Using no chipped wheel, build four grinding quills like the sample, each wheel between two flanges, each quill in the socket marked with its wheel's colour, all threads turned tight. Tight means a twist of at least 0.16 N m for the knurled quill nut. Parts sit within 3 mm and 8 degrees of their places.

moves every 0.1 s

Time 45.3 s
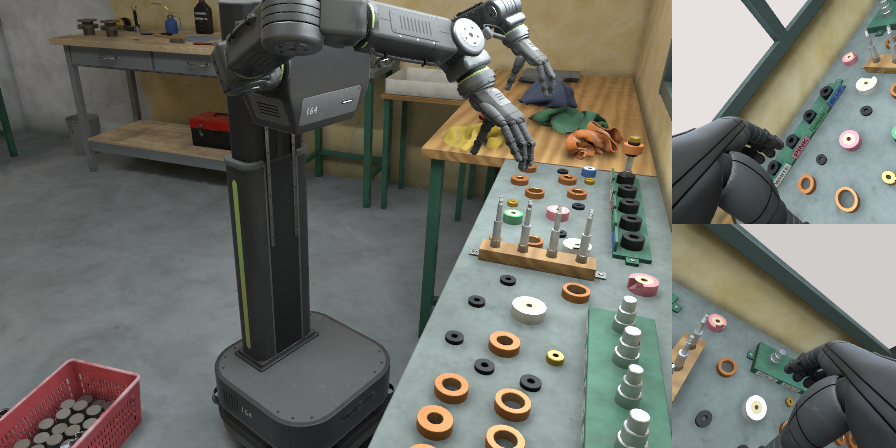C525 R570569485500600500575500434080t513490603i518589604m503590605r489590602l476588586e483512472 L614564596499600500425500566081t513510603i518411604m503410605r489410602l476412586e565545676

R498499500 L498499500
R498497500 L498497500
R499491500e501492500 L498490500e501491499
R499482500e501483500 L499481500e501481499
R499472500e501474500 L499472500e501473499
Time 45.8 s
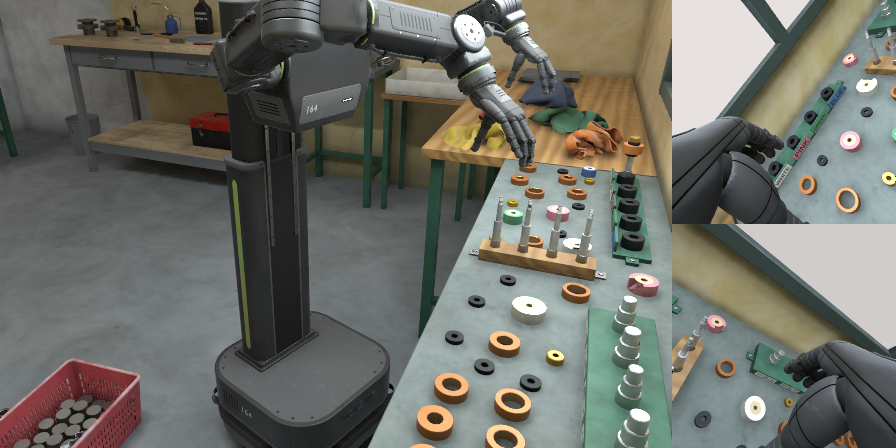C525 R570567485500600500575500434080t513490603i518589604m503590605r489590602l476588586e483509472 L614562596499600500425500566081t513510603i518411604m503410605r489410602l476412586e566543676

R498465500e500469501 L498465500e502469499
R498465500e500469501 L498465500e502469498
R498467500e500470501 L498467500e502470499
R498471500e501473500 L499471500e501472499
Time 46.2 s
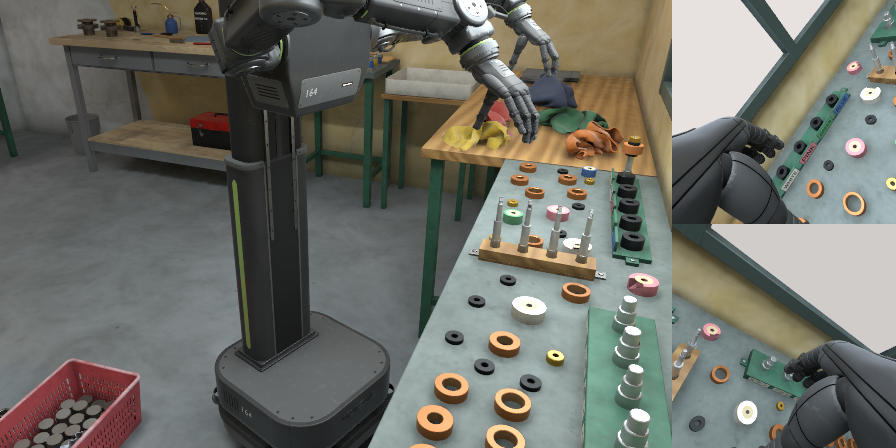C525 R570556485500600500575500434080t513490603i518589604m503590605r489590602l476588586e482500472 L614552596499600500425500566081t513510603i518411604m503410605r489410602l476412586e566533675

R499472500e501473500 L499472500e501471499
R499474500e501474500 L499473500e500472500
R498478500e502476500 L498477500e499473501
R498486500e502483499 Le500481502
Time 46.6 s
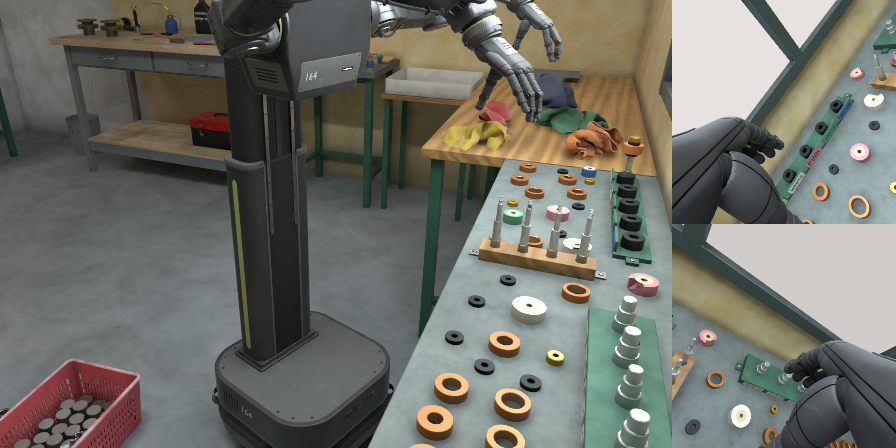C525 R570548485500600500575500434080t513490603i518589604m503590605r489590602l476588586e482491472 L614543596499600500425500566081t513510603i518411604m503410605r489410602l476412586e566525675

hold
hold
hold
hold
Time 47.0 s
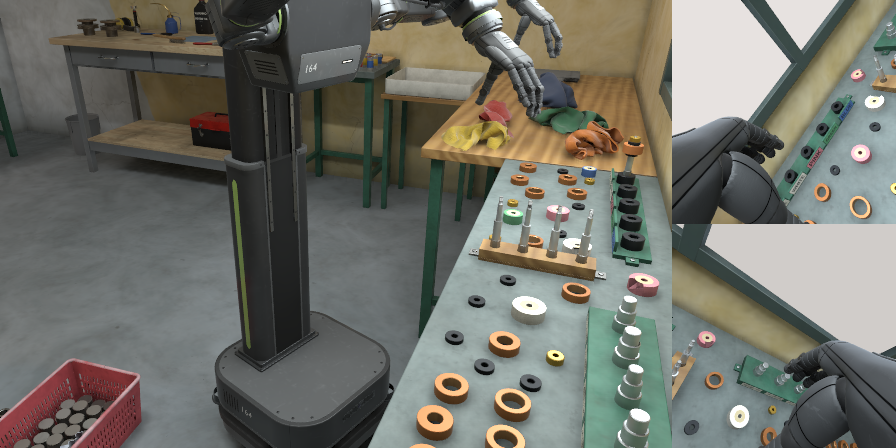C525 R570547485500600500575500434080t513490603i518589604m503590605r489590602l476588586e483489472 L614542596499600500425500566081t513510603i518411604m503410605r489410602l476412586e565522676

hold
hold
B504506506
B511515515
B520526526
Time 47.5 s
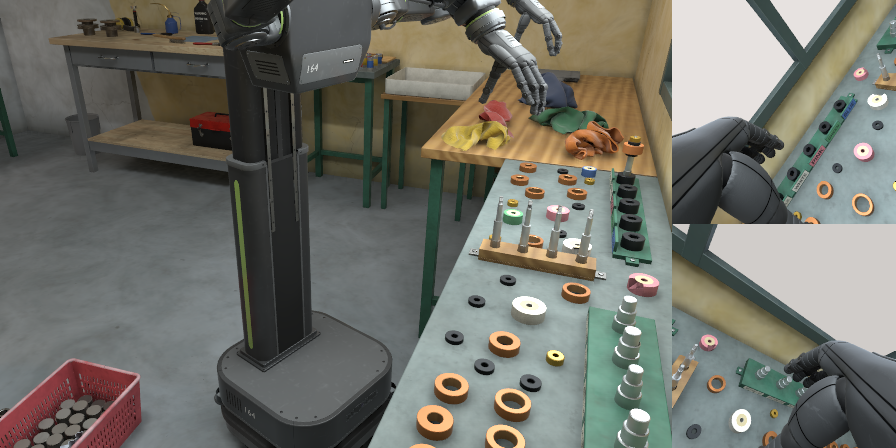C525 R574546487500600500576500435080t513490603i518589604m503590605r489590602l476588586e488489473 L615541599500600500424500564081t513510603i518411604m503410605r489410602l476412586e567522678

B527536535
B532545543
B535550548
B536553551
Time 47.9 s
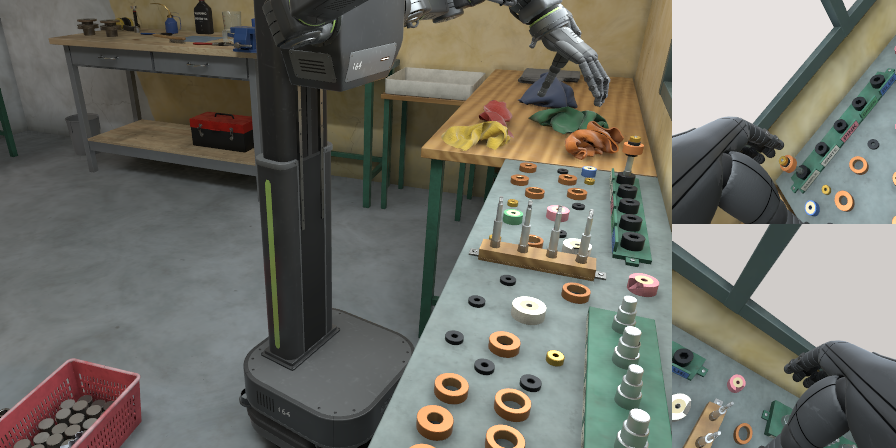C525 R608547505499600500583501445080t513490603i518589604m503590605r489590602l476588586e523489481 L636542621499600500416499555081t513510603i518411604m503410605r489410602l476412586e577522694

B536553551
B535550549
B531544544
B526536536
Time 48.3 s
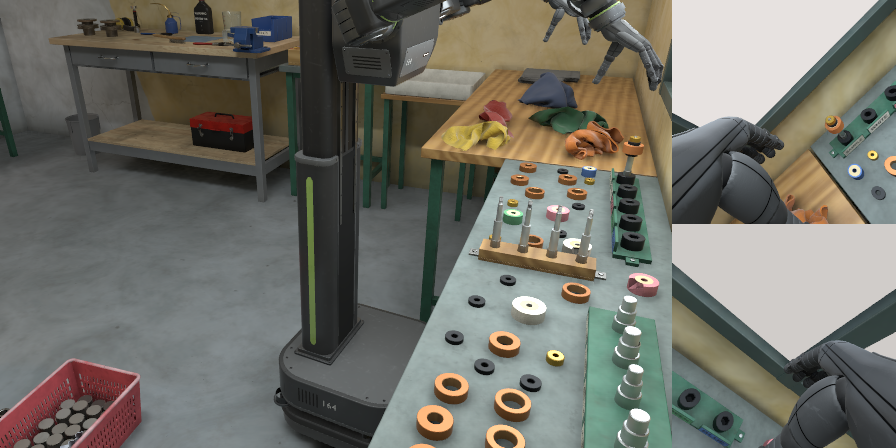C525 R643547533499600500590500457080t513490603i518589604m503590605r489590602l476588586e562489496 L654542652499600499409499542081t513510603i518411604m503410605r489410602l476412586e584522715

B520527527
B513517517
hold
hold
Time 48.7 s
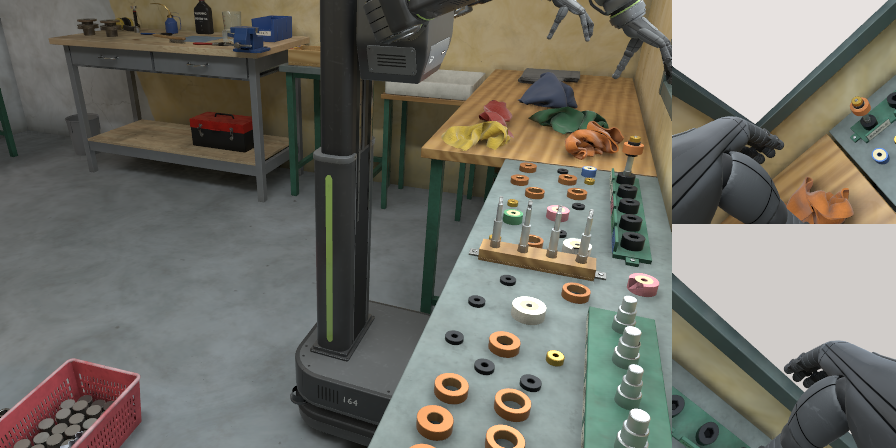C525 R655547545499600500593500462080t513490603i518589604m503590605r489590602l476588586e576489503 L659542665499600499407499537081t513510603i518411604m503410605r489410602l476412586e587522723

hold
hold
hold
hold
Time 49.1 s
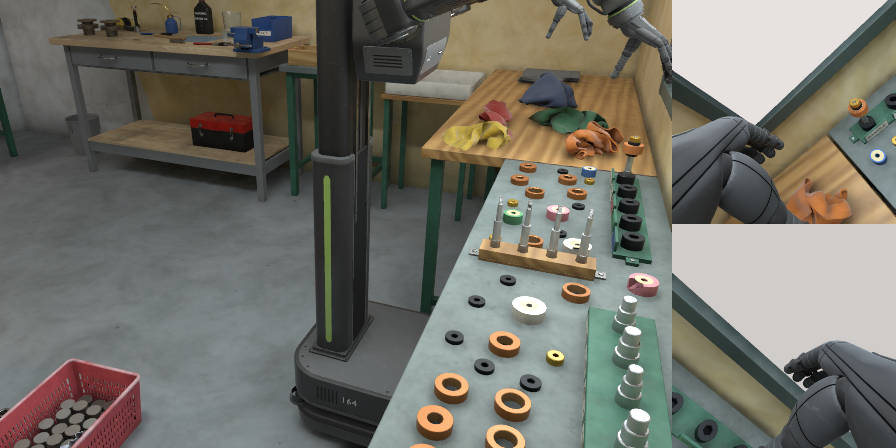C525 R654546544500600500593500462080t513490603i518589604m503590605r489590602l476588586e576489503 L658542663499600500407500537081t513510603i518411604m503410605r489410602l476412586e587522723

hold
hold
hold
hold
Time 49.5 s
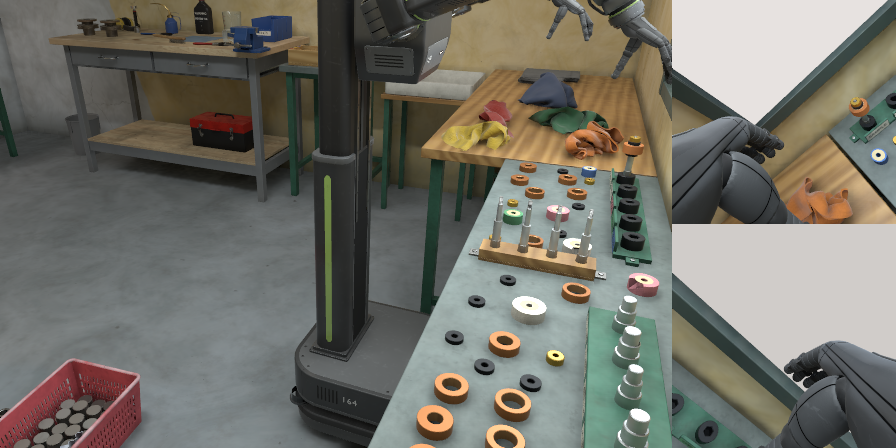C525 R654546544500600500593500462080t513490603i518589604m503590605r489590602l476588586e576489503 L659542664499600499407500537081t513510603i518411604m503410605r489410602l476412586e587522723

hold
hold
hold
Rr500497501
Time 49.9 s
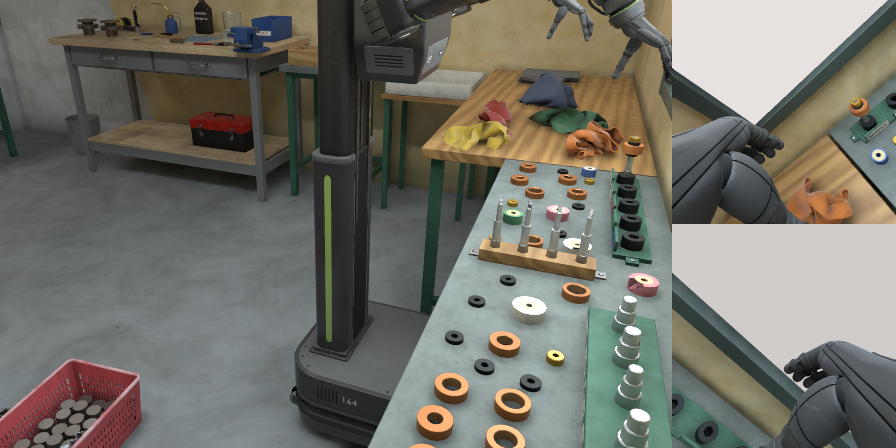C525 R655547545500600500593500462080t513490603i518589604m503590605r489590602l476588586e576489503 L659542664499600499407499537081t513510603i518411604m503410605r489410602l476412586e587522723

Ri501500500m501500500r500480500l501490505
Ri502500500r501451484l504464503
Rm502500500r502449462l506447484
Rr502466456l505456462
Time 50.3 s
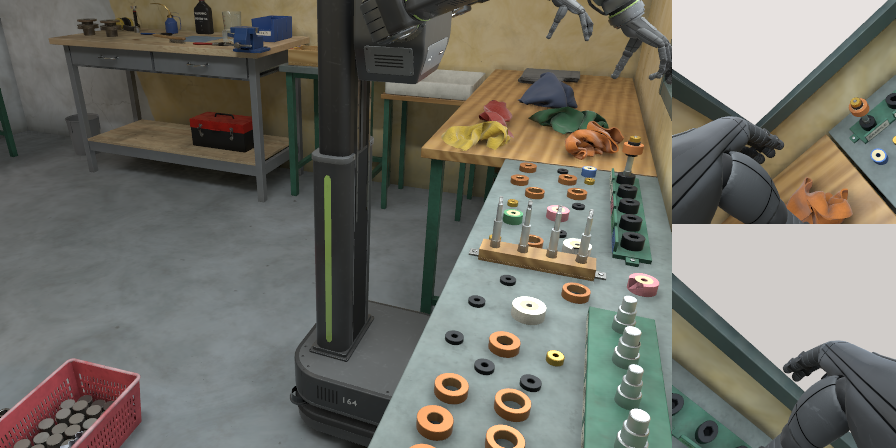C525 R655547544500600500593500462080t513490603i519589604m504590605r490544588l480553589e576489503 L659542664499600499407500537081t513510603i518411604m503410605r489410602l476412586e587522723

Rr501489470l502480462
Rl501497479
Rr500500498l500501493
Rr500500498
